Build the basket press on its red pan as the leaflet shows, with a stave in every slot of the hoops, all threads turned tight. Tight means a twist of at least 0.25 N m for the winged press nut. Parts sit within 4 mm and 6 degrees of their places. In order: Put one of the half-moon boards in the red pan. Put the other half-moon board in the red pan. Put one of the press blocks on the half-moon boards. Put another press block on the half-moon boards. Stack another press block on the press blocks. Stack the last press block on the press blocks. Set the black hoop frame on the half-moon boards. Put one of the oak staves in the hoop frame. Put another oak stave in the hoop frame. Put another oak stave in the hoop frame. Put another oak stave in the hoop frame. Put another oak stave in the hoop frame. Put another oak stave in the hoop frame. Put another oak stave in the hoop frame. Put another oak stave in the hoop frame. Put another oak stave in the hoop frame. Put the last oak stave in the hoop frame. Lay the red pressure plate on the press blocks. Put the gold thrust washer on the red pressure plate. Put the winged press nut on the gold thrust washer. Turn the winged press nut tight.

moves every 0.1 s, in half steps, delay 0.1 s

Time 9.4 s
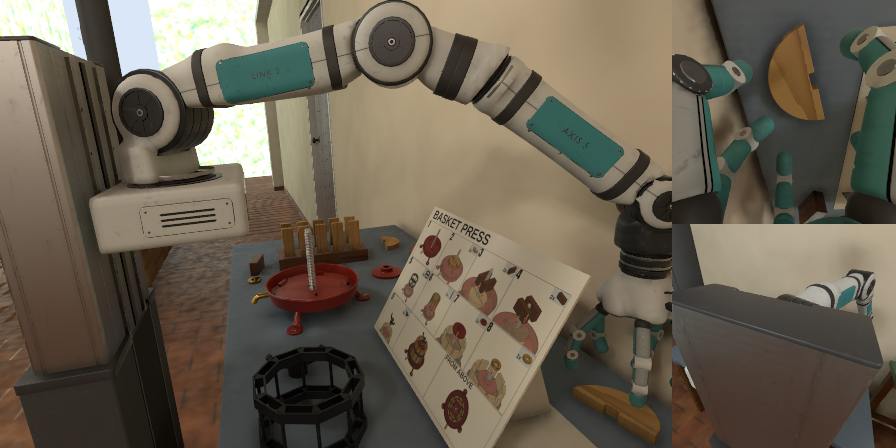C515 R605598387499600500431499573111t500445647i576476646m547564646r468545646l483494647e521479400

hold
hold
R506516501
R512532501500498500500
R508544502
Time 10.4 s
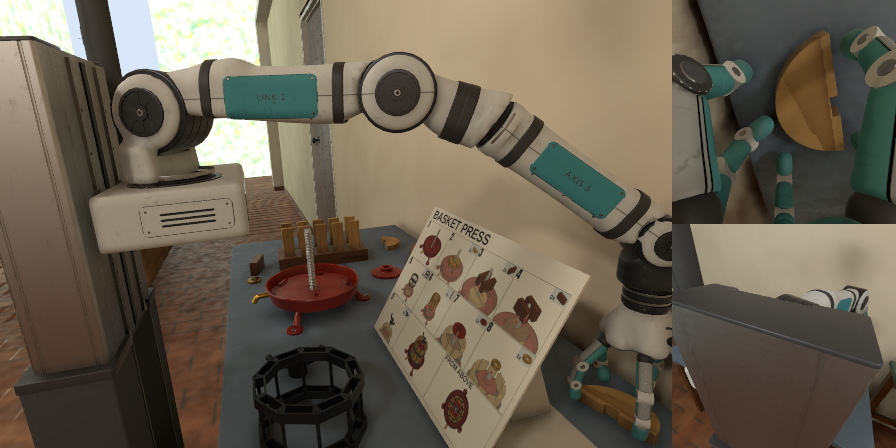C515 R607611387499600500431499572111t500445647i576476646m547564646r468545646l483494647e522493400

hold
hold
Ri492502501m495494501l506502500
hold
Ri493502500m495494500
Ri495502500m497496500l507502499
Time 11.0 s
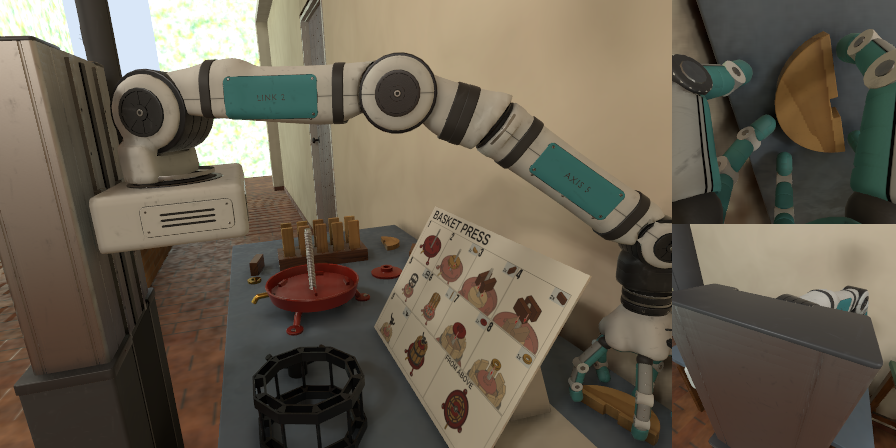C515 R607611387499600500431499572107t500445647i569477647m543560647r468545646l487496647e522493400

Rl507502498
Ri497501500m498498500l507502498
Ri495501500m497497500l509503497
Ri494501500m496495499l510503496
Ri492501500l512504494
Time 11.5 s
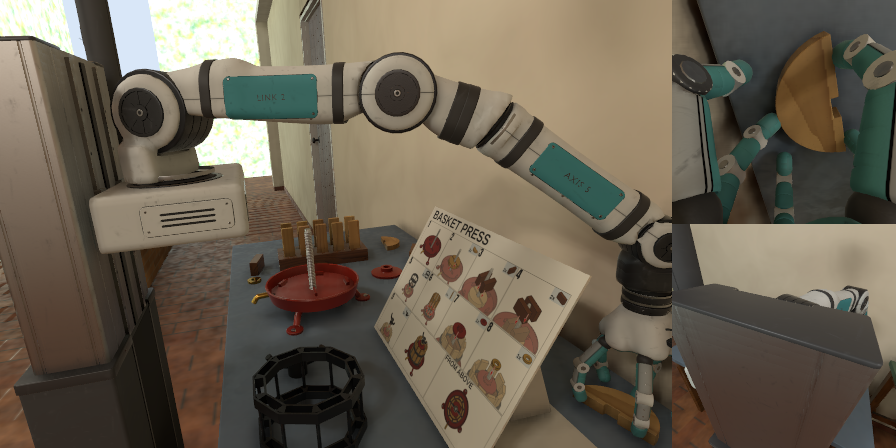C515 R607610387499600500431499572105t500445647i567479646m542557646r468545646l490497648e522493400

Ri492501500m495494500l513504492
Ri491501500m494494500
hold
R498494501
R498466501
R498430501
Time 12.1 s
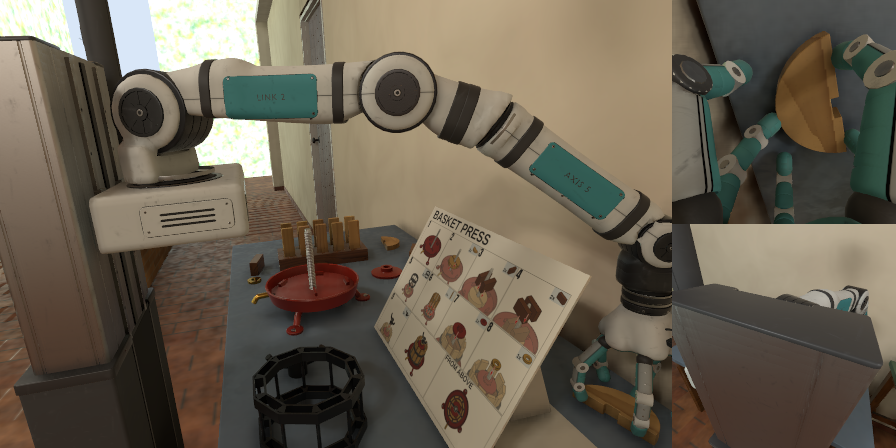C515 R607610387499600500431499572104t500445647i567479646m542556646r468545646l490497648e522490400

R495396505
R490378508
R485370513500500500500
R479370520
R471374528500502500500
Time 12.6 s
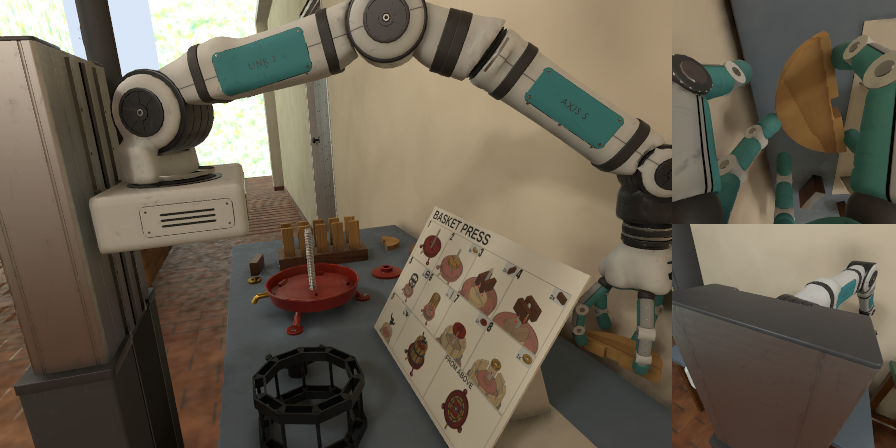C515 R605580389500600500431500572104t500445647i566479646m542556646r468545646l490497648e517461403

R463378536
R452386546500502502500
R441396556500504502500
R433410566
R425422573501504502500
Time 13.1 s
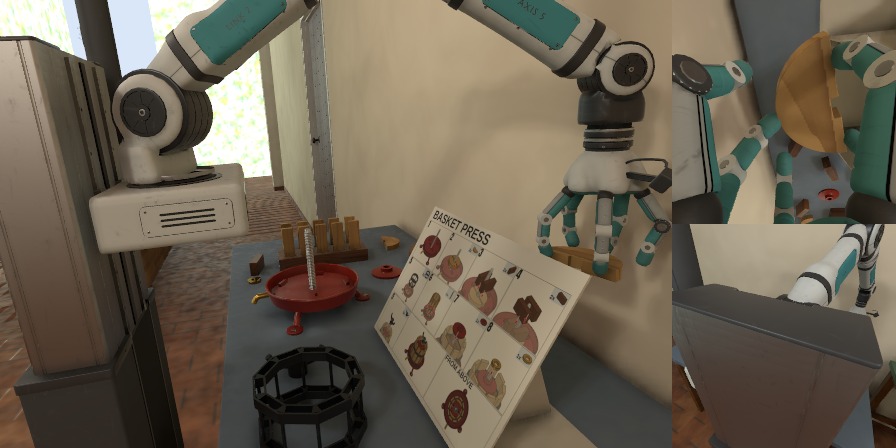C515 R590547404501600499433501574104t500445647i566479646m542556646r468545646l490497648e501434410

R417440579501506502500
R412454586500506502500
R409470589500504502500
R406482591501504502500
R406494591501506502500
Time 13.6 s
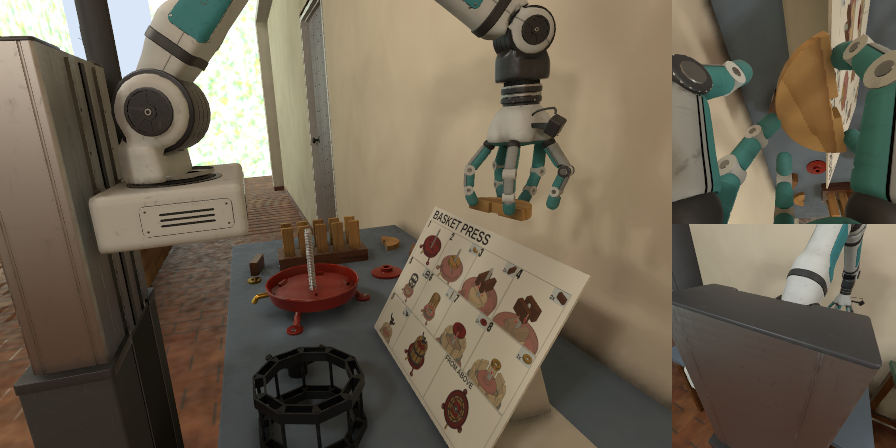C515 R566536428500600499437501577104t500445647i566479646m542556646r468545646l490497648e481418419

R406502591501506502500
R406510591501506502500
R407512589
R407516589502504500500
R409518589502506500500
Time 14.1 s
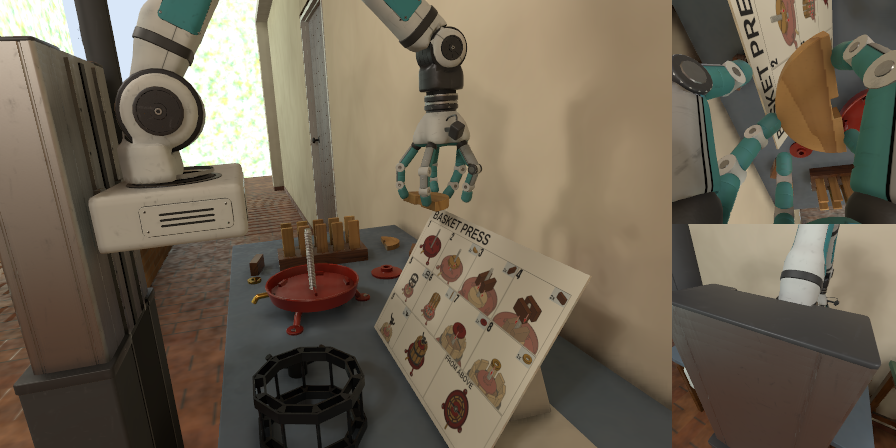C515 R544538451500600499440501580104t500445647i566479646m542556646r468545646l490497648e467411426

R409524587501506502500
R410530585501506502500
R412538584
R414546582502504500500
R417558579502506500500
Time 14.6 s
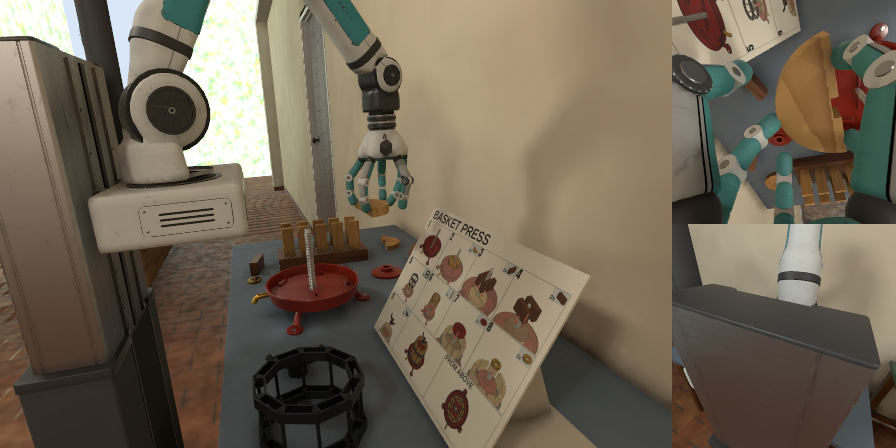C515 R517549477500600499445501584104t500445647i566479646m542556646r468545646l490497648e462411436

R423570574
R431586564502504500500
R444598554
R457608541502502500500
R471612528
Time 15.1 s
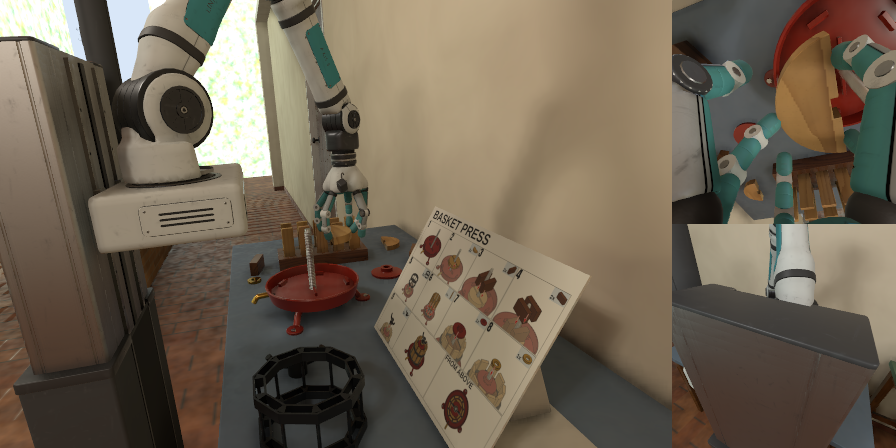C515 R501570494500600499448501585104t500445647i566479646m542556646r468545646l490497648e468422456

R484594515
R493568504
R496536499
hold
hold
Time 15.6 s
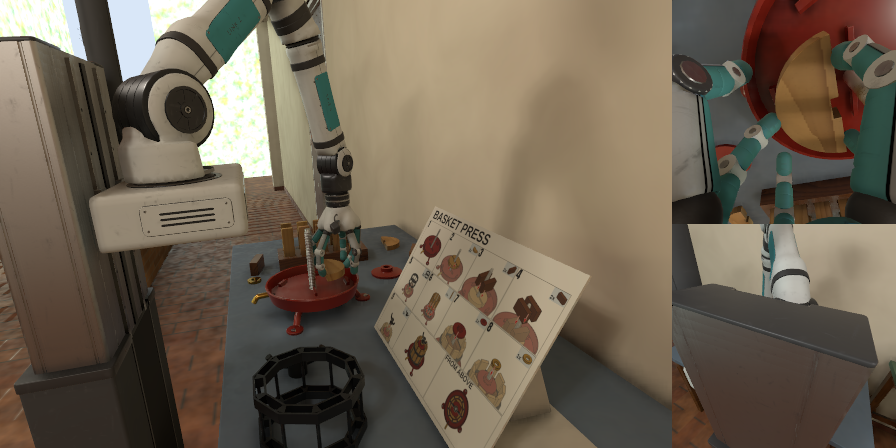C515 R497590497500600499448500585104t500445647i566479646m542556646r468545646l490497648e474432466

hold
hold
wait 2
R501498496
hold
hold
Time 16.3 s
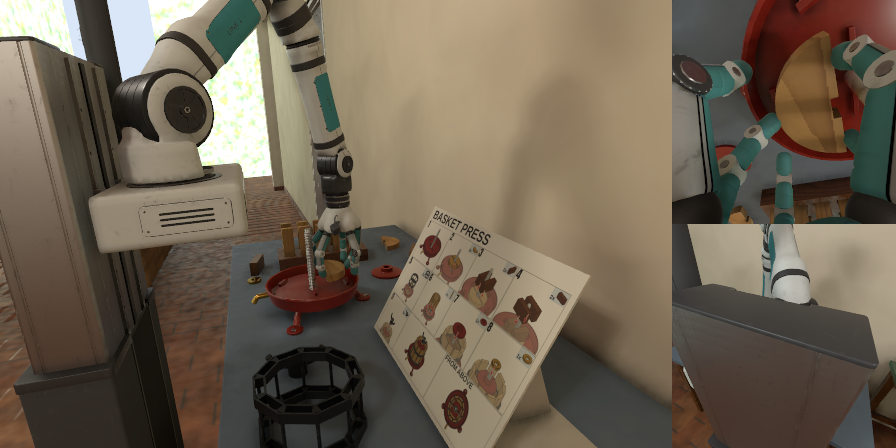C515 R498590496500600500448500585104t500445647i566479646m542556646r468545646l490497648e474432466

hold
R488504497500502500500
R479514495500504500500
R481526493
R489532495500502498500
R495528497
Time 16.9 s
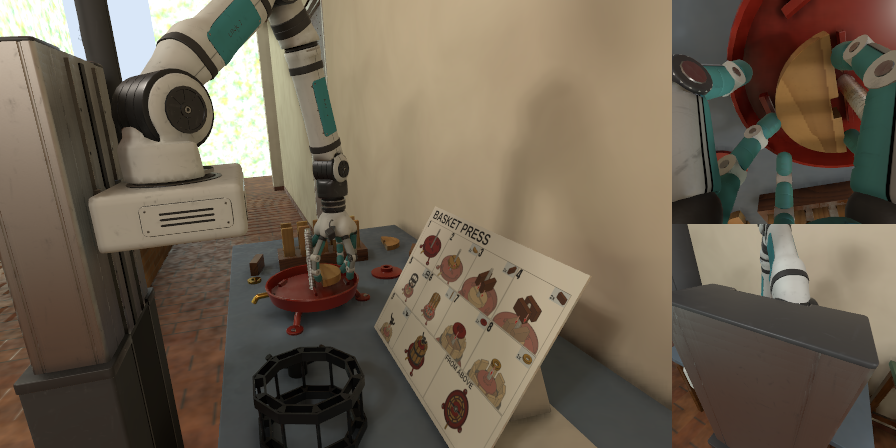C515 R494595496500600500450501587104t500445647i566479646m542556646r468545646l490497648e475436469

R499520498
R499510498
hold
Ri500500501m498500502l506502496
Ri499500502m496500503l508502495
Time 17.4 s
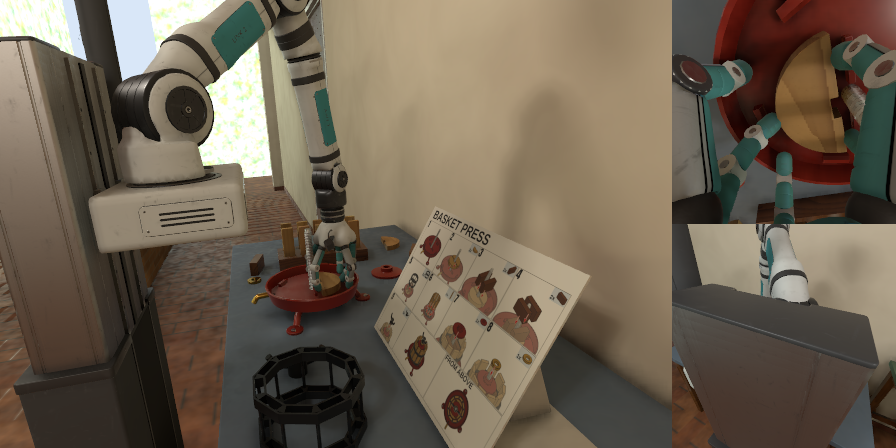C515 R494598496501600500450501587104t500445647i566478646m542556646r468545646l490497648e476438471

Ri504499501m499503501l502501497
Ri506498500m502506500l501500498
Ri510497498m506510498l500500498
Ri514495497m509511496l500500499
Rm510509496l500500501
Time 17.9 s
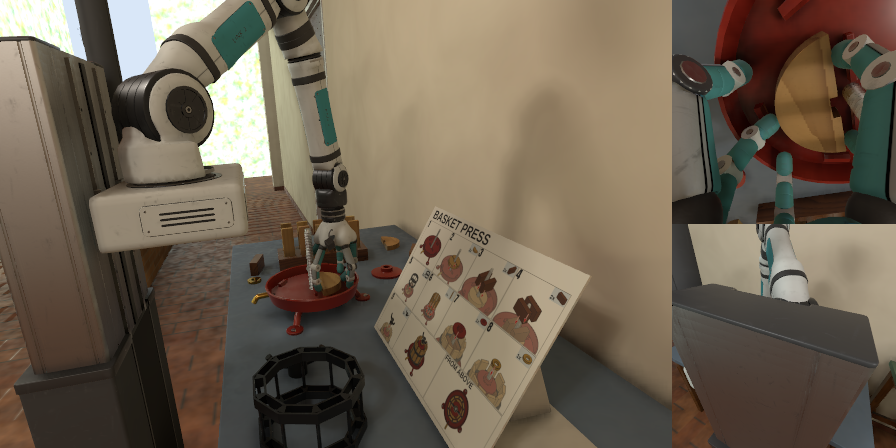C515 R495598496500600500450500587106t500445647i568477647m542561647r469545646l488496647e476438471

Ri514496496m512507496r498500501l502500501
hold
hold
Ri502502500m497497501r498500500l499500500
Ri505504500r498501499l498500500
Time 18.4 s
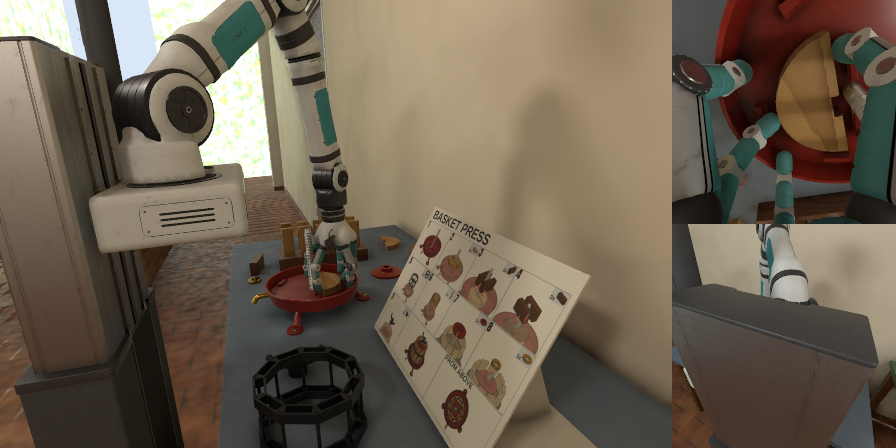C515 R495598496501600500450500586112t500445647i569475646m551565644r468544647l489496648e476438471

Ri505506501r497502499l497500500
Ri506508500r499501499l499500500
Ri508508500r500501500
R497500497500502502500i510507499r501500501l501500500
R500496498496502516500i513506498r501499501
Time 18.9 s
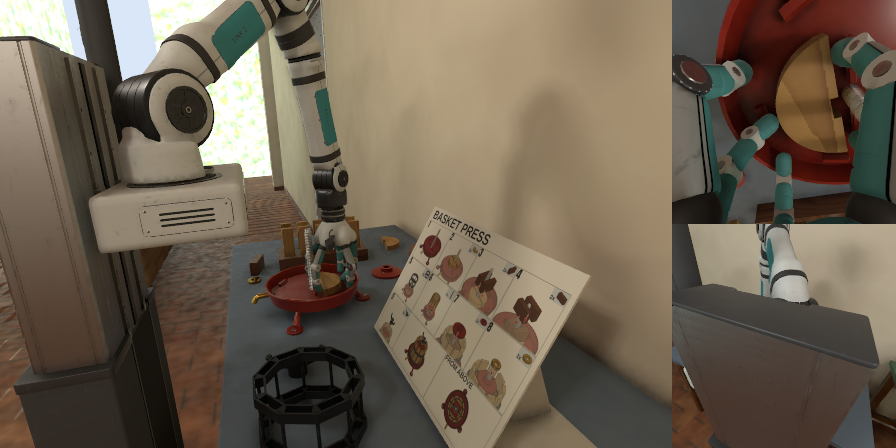C515 R495598496500600499449501586109t500445647i568478647m546561646r467545646l487496648e476438471

R502492499493502531500i516504497
R500490502495502530500i503497499
R492492500498500516500i495495500
R490496498i492495501
R495498497i494497501
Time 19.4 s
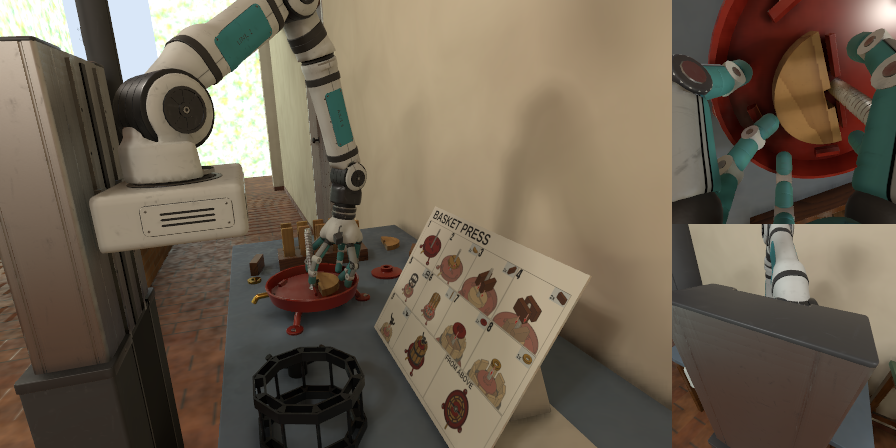C515 R493596496481598495450495586108t500445647i576478645m546561646r468544647l488496648e480440469

hold
hold
R499498498
R497498497m500501500l500500499
R491498496m500501501l499500499
R485498494
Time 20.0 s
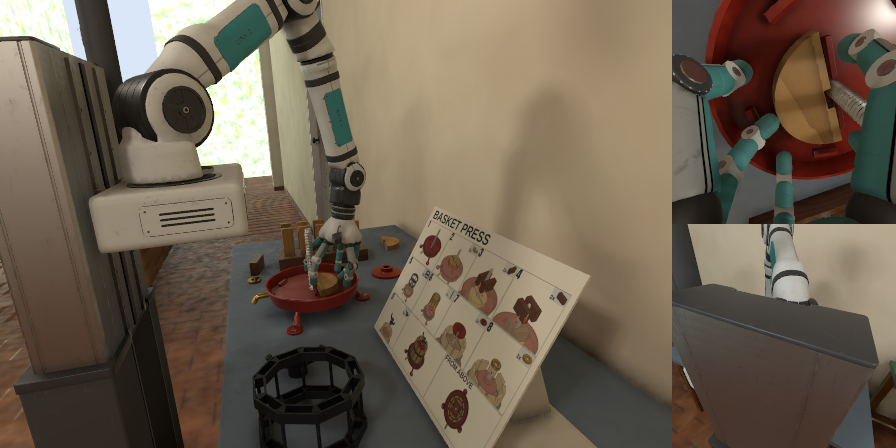C515 R492596496481598495450495587109t500445647i573477646m546562646r468544647l488496647e480440469

hold
hold
R502498499l501500500
R506498499
R506498499i501499500
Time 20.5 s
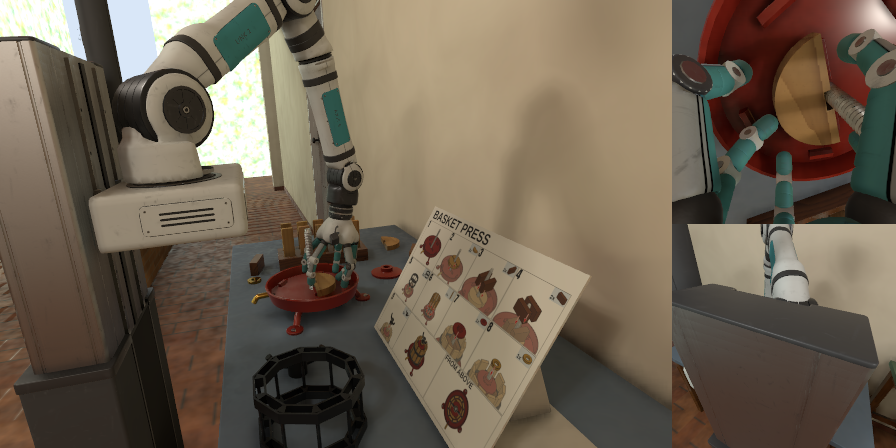C515 R492596496481598495450495587109t500445647i573477646m546562647r468544647l487496647e480440469

hold
Rl500500499
Rl499500499
R498494500
R499470498
R502442500
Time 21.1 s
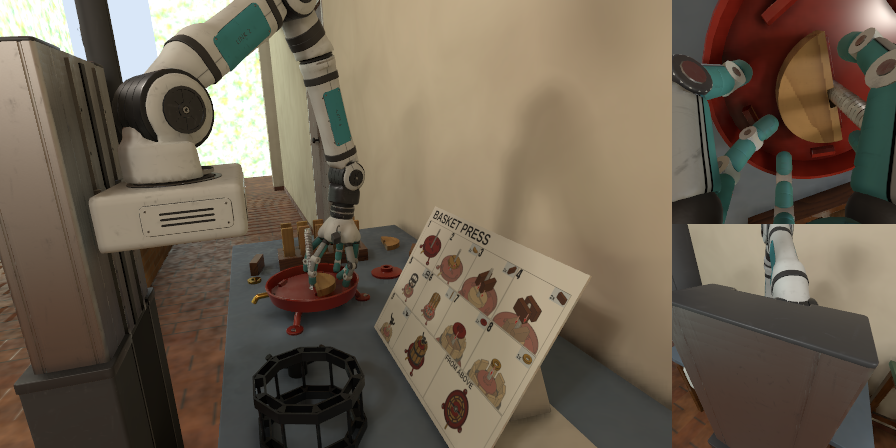C515 R493594496481598495450495586109t500445647i574476646m546562647r468544647l487496646e479438468

R526426519500494498500
R554424540500486498500
R575436557500480498500
R585452566501476496500
R585460566501476496500
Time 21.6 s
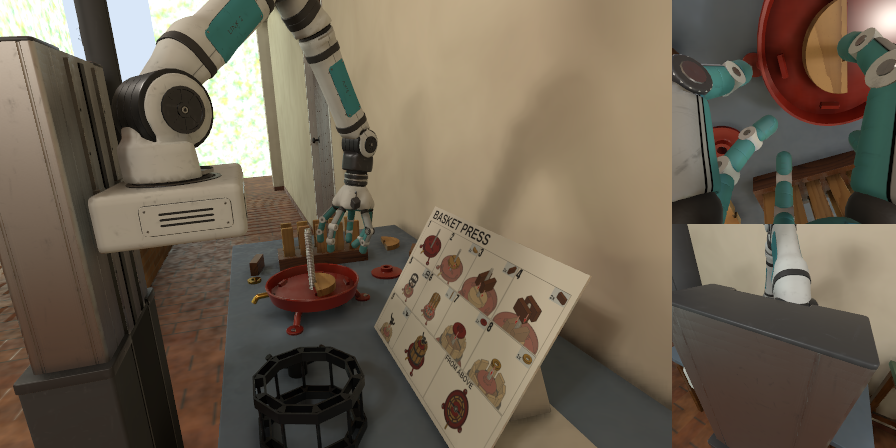C515 R508576508484599493438496578109t500445647i574476646m546562647r468544647l486496646e478434464

R582460563501478494500
R565466548501484496500
R543476533501488496500
R521488515
R505494503
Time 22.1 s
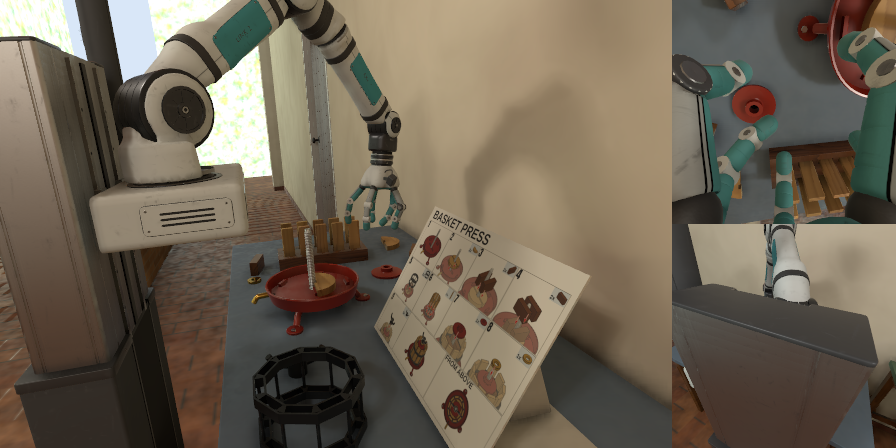C515 R524569520488599492428497569109t500445647i574476646m546562647r468544647l486496646e481439467

hold
R499498498
R499498498500500500500
R499498498
Rt500515501i506498500m501502500r491512500l494498500
Rt500508504i514496496
Rt500509504i514496495r491512499l486495505
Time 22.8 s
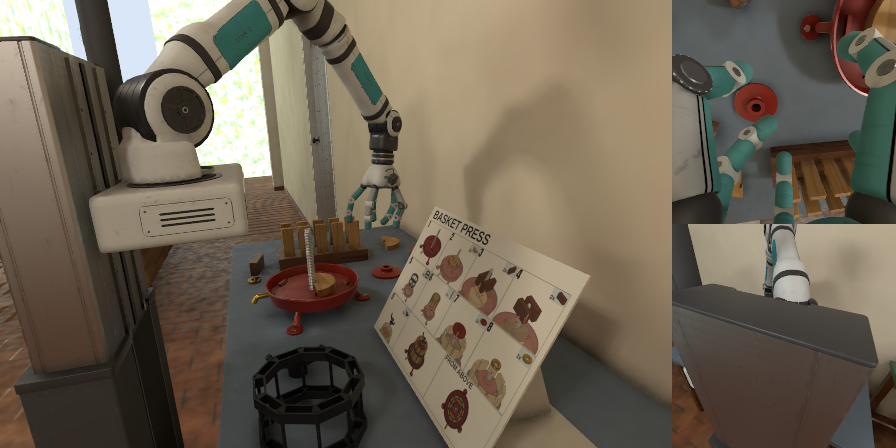C515 R524569520489599492428497569109t500451647i577475646m547563647r465549647l485495646e481439467

Rt500511502i514496494r493509499l486495505
Rt500516500i514495494r495507500l486495505
Rt500517498i513495493l486495503
Rt500518497i511496494r497505500l485495503
Rt500513497i509497495l485495502
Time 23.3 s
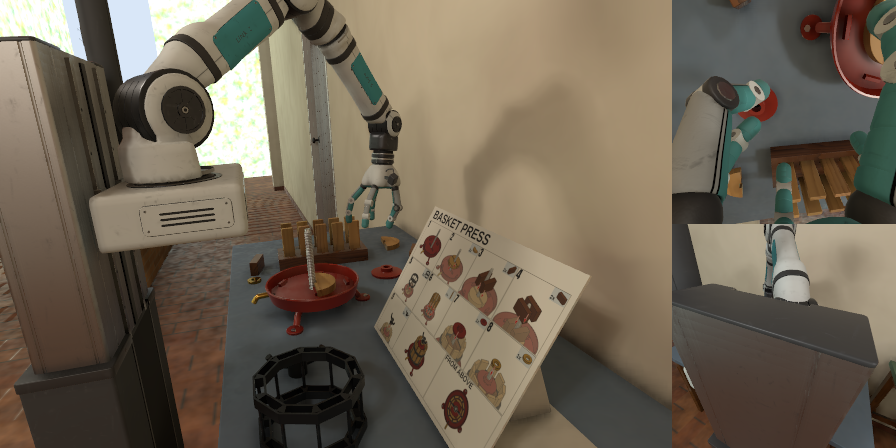C515 R524569520489599492428497569107t500471649i597468638m547564647r455562647l466489652e481439467

Rl485495502
Ri505499497r499501500l485495501
Ri505499497l485495500
Ri505499497l485495499
Rl485495498
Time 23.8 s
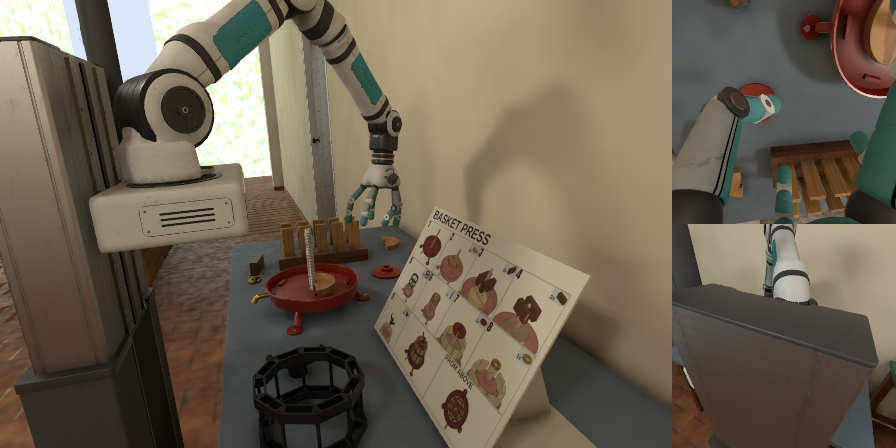C515 R524569520489599492428497569103t500481647i608465632m547564647r453564647l441481654e481439467

Ri504498497l485495497 B500502500
Rl485495497 B500509500
Rl485495496 B500518500
Ri501500499l485495495 B500527500
Rl488496495 B500535499
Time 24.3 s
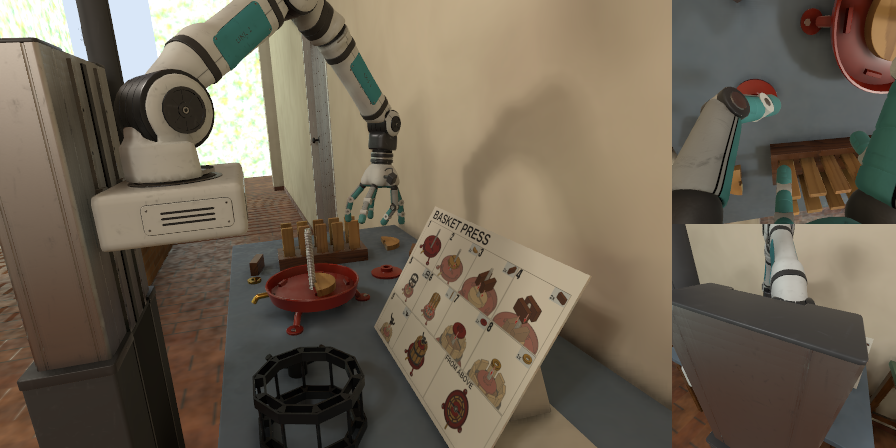C515 R523569525489599492428497569103t500481647i611464630m547564647r453564647l422474650e479439474

Rl490497495 B500543499
Rl491497495 B500548499
Rl491497495 B501553499
Rl490497494 B501556499
Rl490497494 B500557499
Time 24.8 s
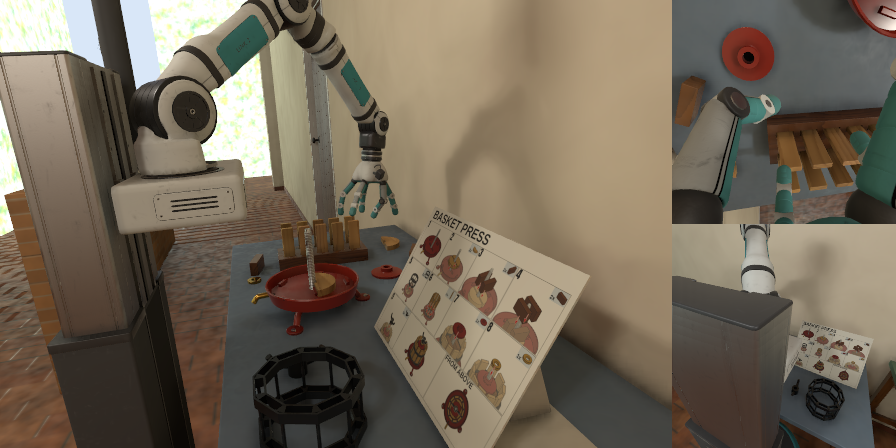C515 R517569553489599492428497569103t500481647i610464630m547564647r453564647l405469642e474439501

Rl491497494 B500557499
Rl492497494 B500555499
Rl493498494 B500552499
Rl493498494 B501547500
Rl493498494 B501541500
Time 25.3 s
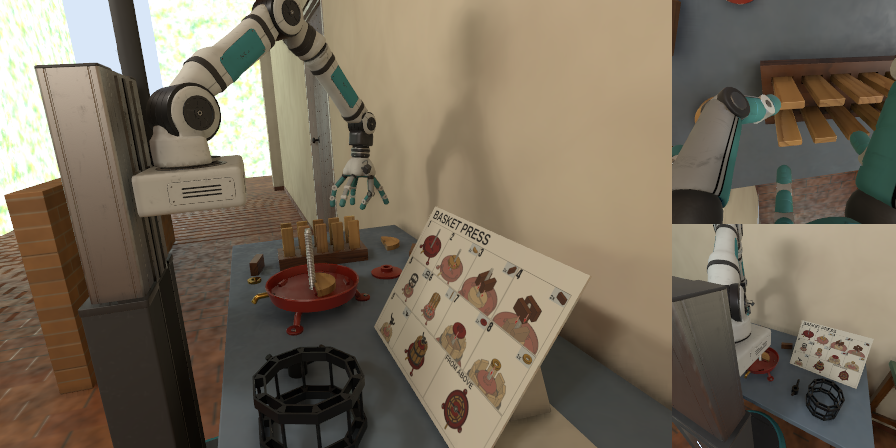C515 R511569582489599492428497570103t500481647i610464630m547564647r453564647l394465634e467439529

R499498496l495498495 B500534499
B500526499
B500517500
Rl499500499 B500508500
hold
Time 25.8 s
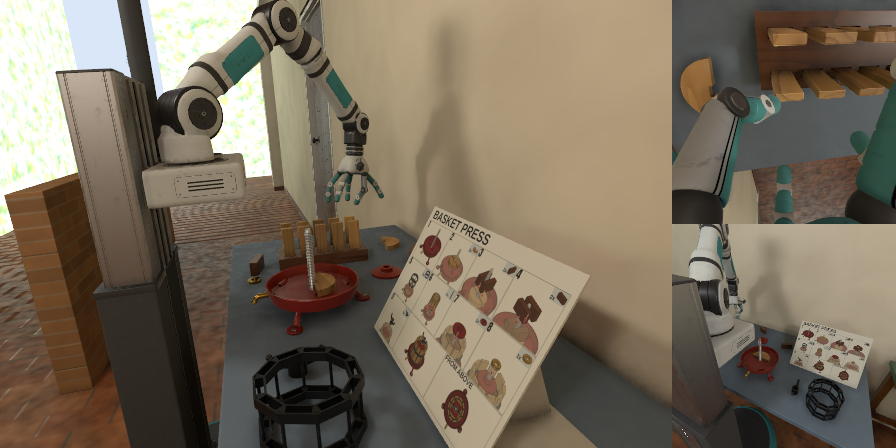C515 R508569594489599492428497570103t500481647i610464630m547564647r453564647l390464630e465439541

hold
hold
hold
hold
hold
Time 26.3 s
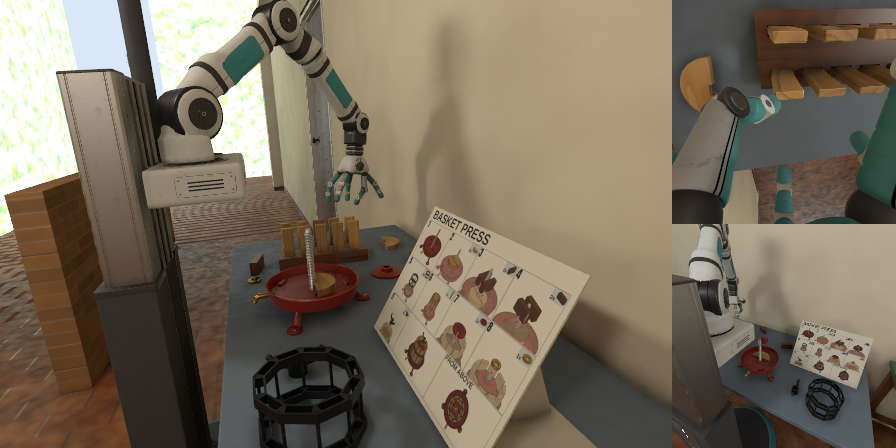C515 R508569593488599492428497570103t500481647i610464630m547564647r453564647l390464630e465439541

hold
R513510522500486498500
R530526548501472494500
R551542565504458493500
R571552568506446491500
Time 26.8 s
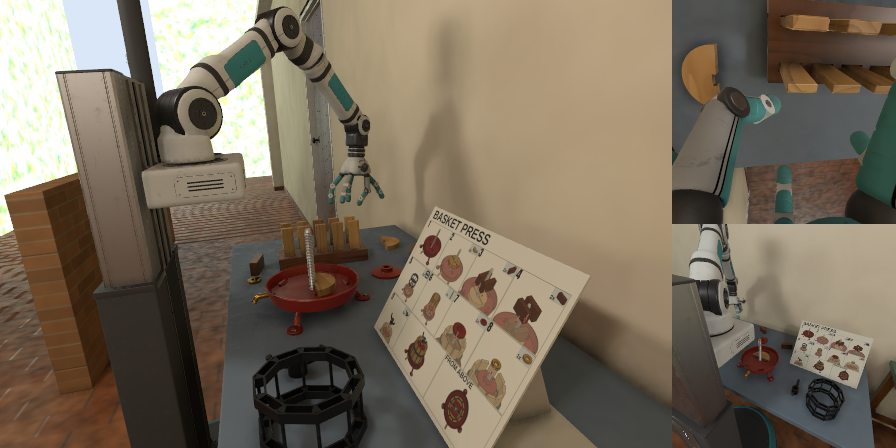C515 R513573601492599491419499558103t500481647i610464630m547564647r453564647l390464630e468449547

R589558551509438490500
R599560527509436490500
R602560501510440490500
R596560483510448492500
R571554477508464494500
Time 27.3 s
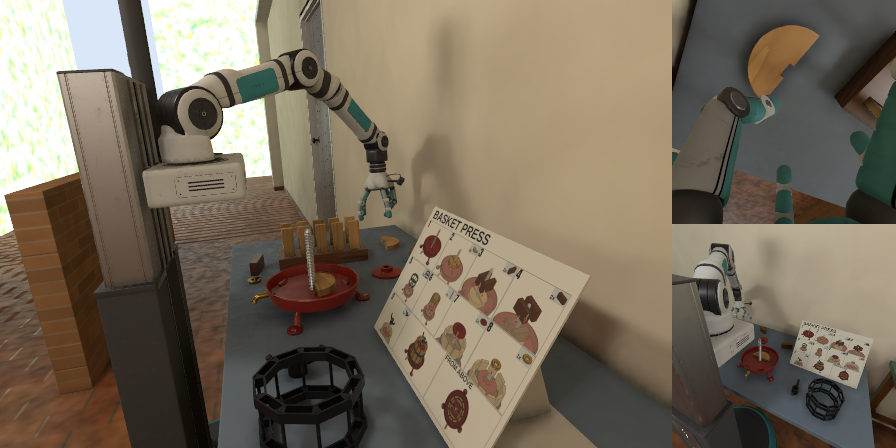C515 R542592609504600497400504501103t500481647i610464630m547564647r453564647l390464630e479473550

R541544483505478495500
R519524490
R505506495502498499500
hold
hold
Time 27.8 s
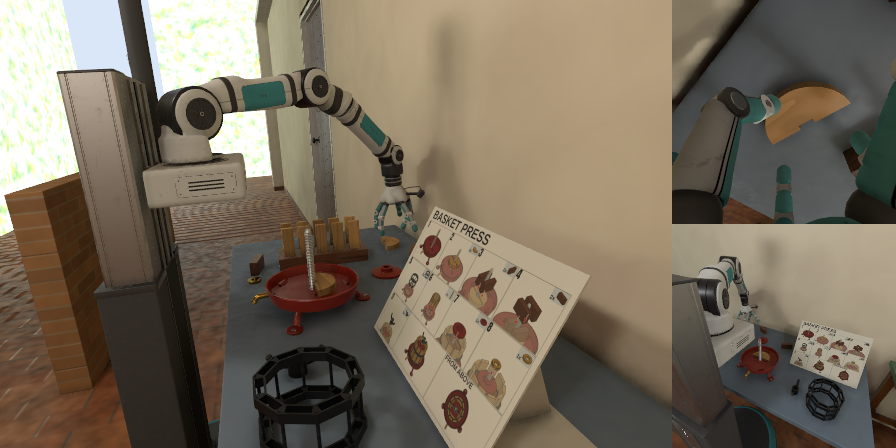C515 R548598607505600500401505491103t500481647i610464630m547564647r453564647l390464630e482479549

hold
hold
R498514498
R498532498
R498542498
R500540498
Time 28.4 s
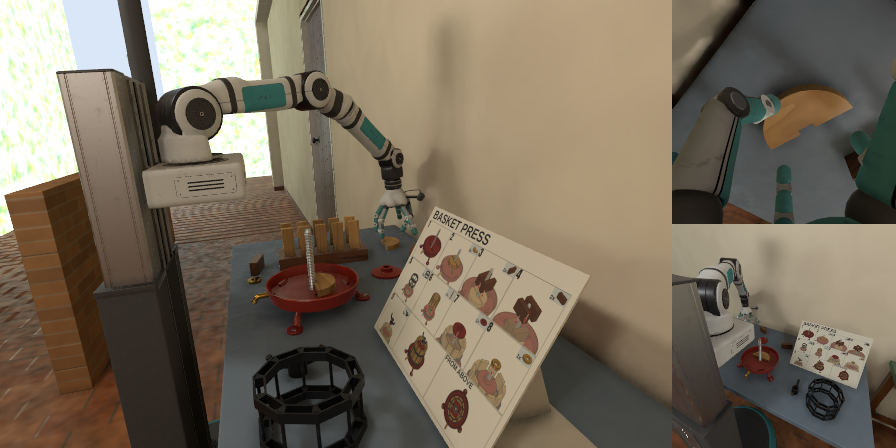C515 R548605607505600500401505491103t500481647i610464630m547564647r453564647l390464630e482484549

R498534498
R498524498
R498510498
R498500498500500498500
hold
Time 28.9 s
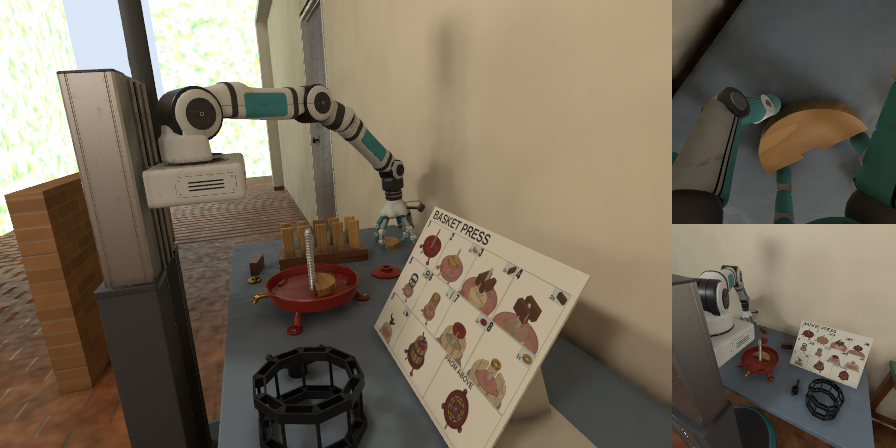C515 R548611607506600500401506491103t500481647i610464630m547564647r453564647l390464630e483490549

hold
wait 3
R497496497
hold
hold
hold
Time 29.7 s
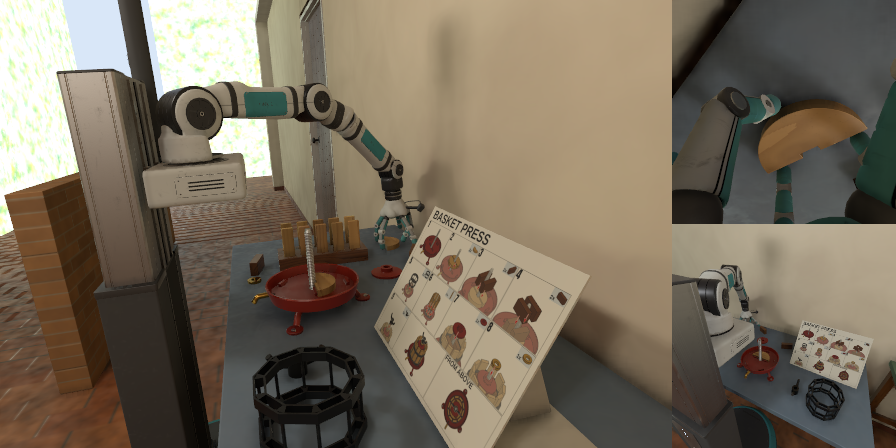C515 R547611607506600500401506491103t500481647i610464630m547564647r453564647l390464630e483489549

Rt500509500m496495500r504495500
hold
Rt500510499m496495500r504495500
Rt500507498m496495500r503495500
Rt500508497
Rt500510496m495493500r504494500
Rt500513494m495492500r504493500
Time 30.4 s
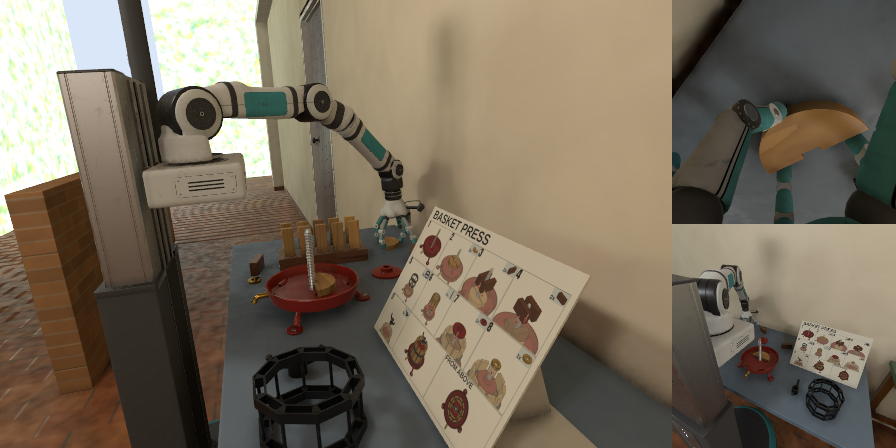C515 R547611607506600500401506491087t500491647i610464630m542559646r457560646l390464630e483489549

Rt500514493m494490501r505491501
Rt500514492m494487501r505488501
Rt500513491m494486501r506486501
Rt500513490m496485501r505485501
hold
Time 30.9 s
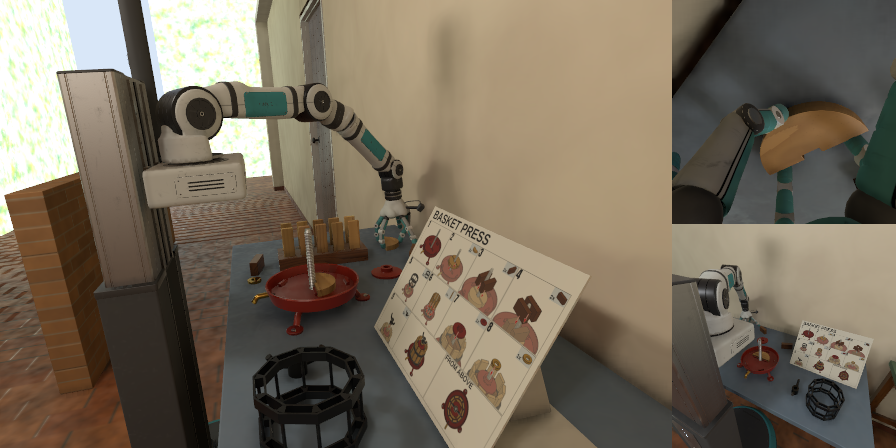C515 R547611607506600500401506491086t500493646i610464630m542559646r458560646l390464630e483489549

R498492498
R497466497502502500500
R493436494502506500500
R480408487500520500500
R464396477500536500500
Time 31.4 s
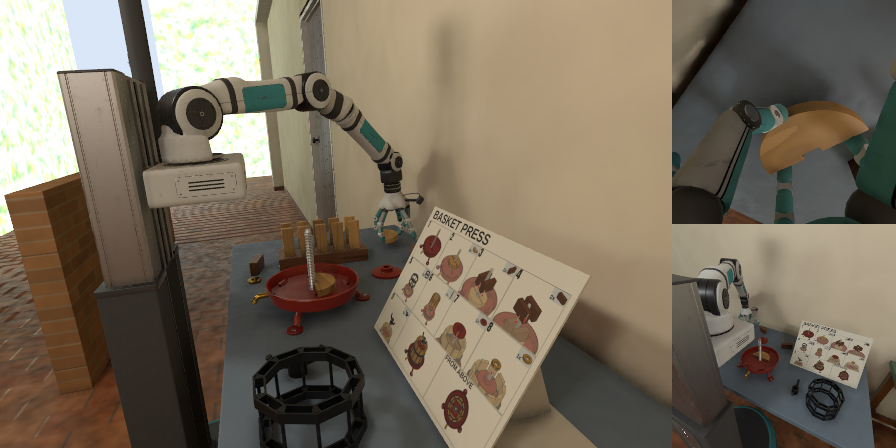C515 R546599606506600501400506499086t500492646i610464630m542558646r458559646l390464630e481476548

R453400464500556500500
R449416453500572502500
R459434447500578502500
R472448444498578502500
R485458439498578502500
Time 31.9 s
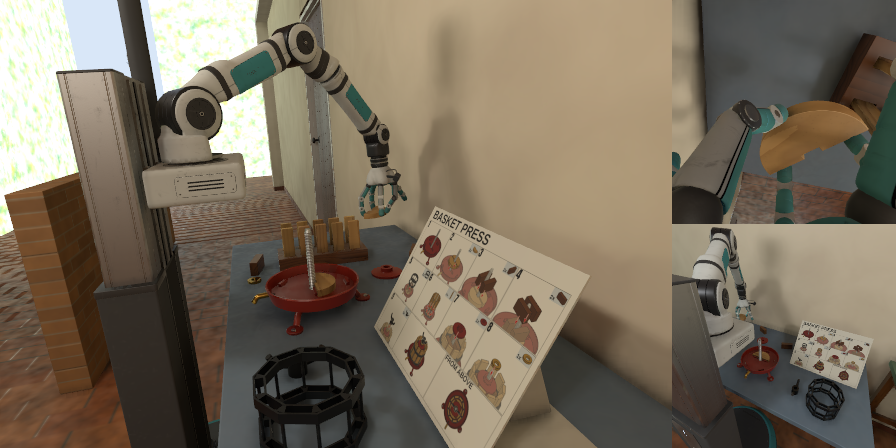C515 R535578594506600497420506559086t500492646i610464630m542558646r458559646l390464630e474449542

R498462436500578502500
R513462435500578502500
R523464436500574502500
R525472446500558500500
R522480460500540500500
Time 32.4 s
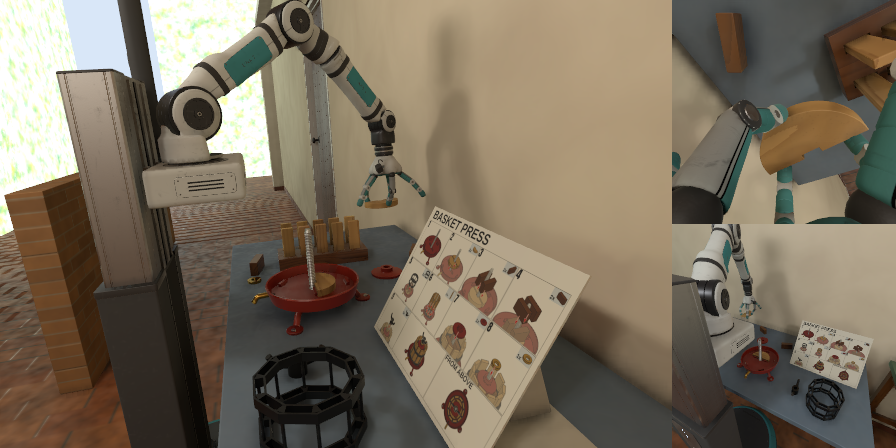C515 R538568578502600495476506597086t500492646i610464630m542558646r458559646l390464630e475441533

R513488478500520500500
R504494493
R498496500498500500500
hold
hold
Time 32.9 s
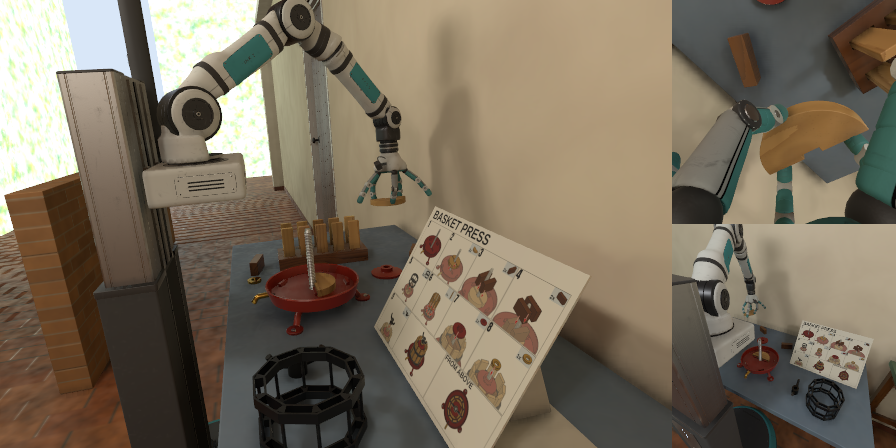C515 R540567575501600494485506599086t500492646i610464630m542558646r458559646l390464630e475440531

R499498496
B495498500
B487494500
B478490500
B469487500
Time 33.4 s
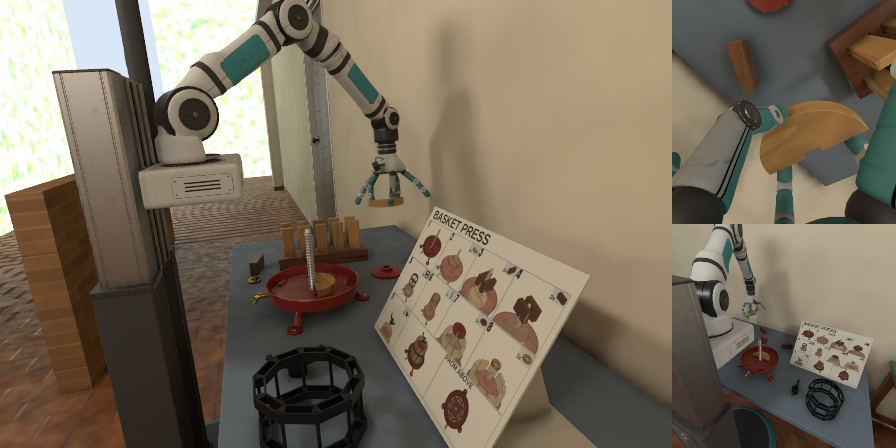C515 R536567572501600494485507599086t500492646i610464630m542558646r458559646l390464630e470440528

B461484500
B454480500
B448478500
R498498498502500500500 B444476500
B441475501
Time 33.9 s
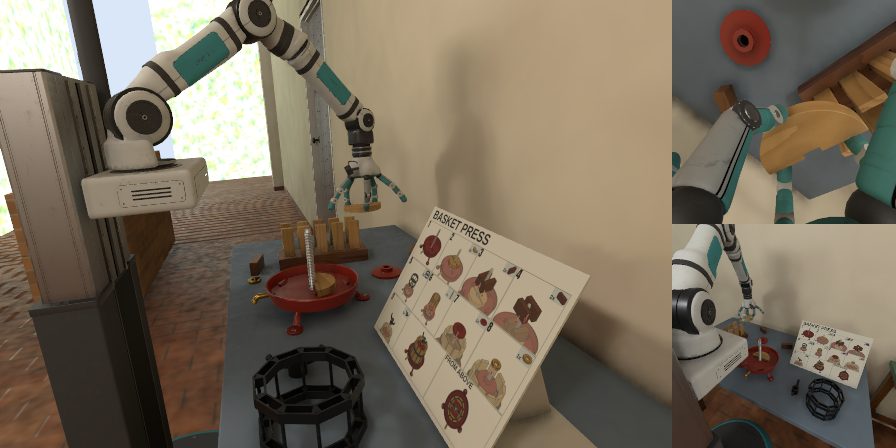C515 R509567553501600494484506599086t500492646i610464630m542558646r458559646l390464630e447440511

B439474501
B439474500
B440474500
B442475500
B446477500
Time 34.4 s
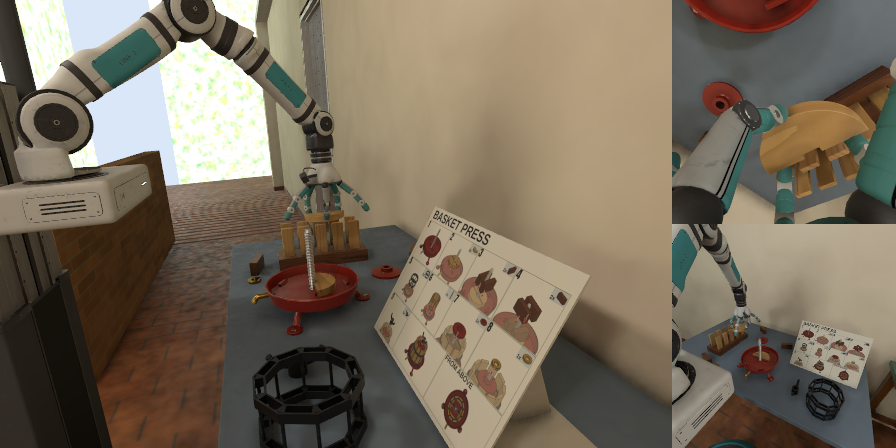C515 R483567534501600494484506599086t500492646i610464630m542558646r458559646l390464630e418440490

B451479500
B457482500
B465485500
B473488500
B482492500
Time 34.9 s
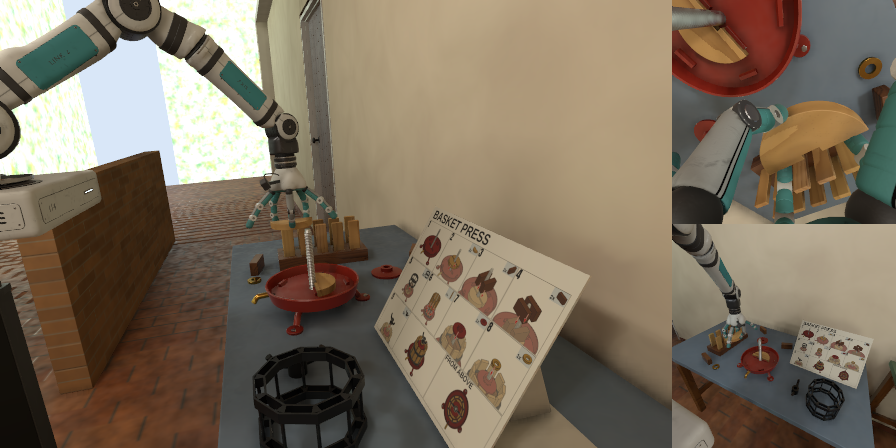C515 R462567519501600494484506599086t500492646i610464630m542558646r458559646l390464630e399440476

B491496500
hold
hold
hold
hold
